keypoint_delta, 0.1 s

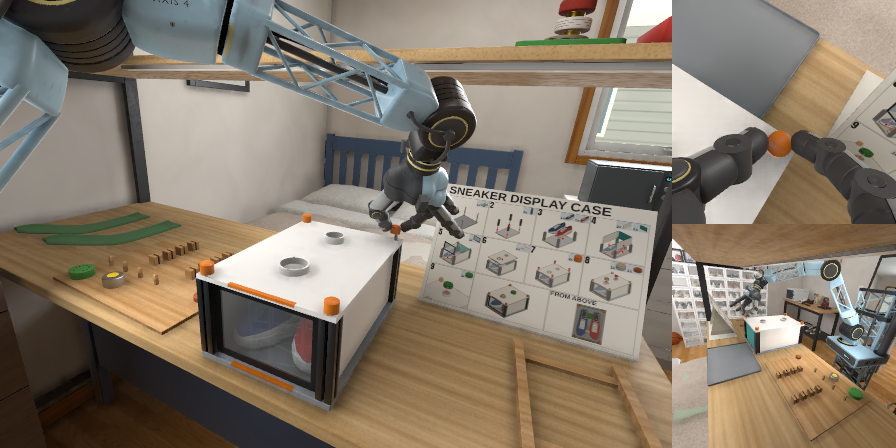R 148 220 693, -4 81 58, 100 -1 8, 17, tips 0 -25 176, 30 125 156, 0 16 180, -30 122 159. Base. Camera 421, 2 31 95, 100 -6 0

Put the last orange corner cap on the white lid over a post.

R501509498515500502486501500t500505499i500500500m500494498r500503497 B500500500
